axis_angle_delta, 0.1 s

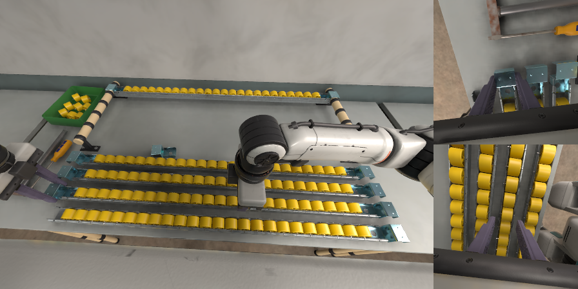R 300 -57 61, 0 0 -100, -100 1 0, 47. L 303 500 25, 0 0 -100, 100 0 0, 40. Base. Head 3 54. Camera 143 3 524, 58 3 -81, 5 -100 0

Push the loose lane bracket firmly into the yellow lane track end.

right position: 0.0 0.0 0.0; rotation: -0.29 0.23 0.93 0.1
left position: 0.0 -0.2 0.0; rotation: -0.69 -0.25 0.68 0.1; gripper: 2.9
base: 0.0 0.0 0.0
head: 0.1 0.0
